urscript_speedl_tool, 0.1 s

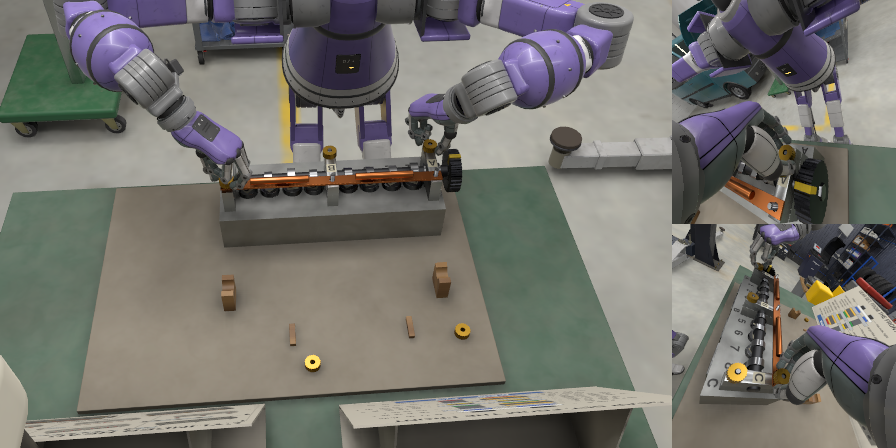R -184 842 829, -1 100 1, 95 1 -31, 23, tips 13 28 124, 24 66 125, 7 67 125, -10 40 60. L 185 846 924, 1 100 0, 67 0 -74, 26, tips 15 -27 124, 24 -69 126, 7 -68 125, -10 -40 62. Base. Camera 1001, 1 76 65, 100 -1 0

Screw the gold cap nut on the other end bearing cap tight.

speedl(in_tool([-0.004, 0.002, -0.001, 0.00, -0.01, -2.04]), a=5) # right
rq_move(186) # right
set_thumb([0.000, 0.000, 0.000]) # right
set_index([0.000, 0.000, 0.000]) # right
set_middle([0.000, 0.000, 0.000]) # right
set_ring([0.000, 0.000, 0.000]) # right
speedl(in_tool([0.002, 0.005, -0.002, 0.03, 0.01, -2.08]), a=5) # left
rq_move(179) # left
set_thumb([-0.002, 0.012, 0.000]) # left
set_index([0.000, 0.000, 0.000]) # left
set_middle([0.000, 0.000, 0.000]) # left
set_ring([0.000, 0.000, 0.019]) # left
set_base([0.000, 0.000, 0.00])
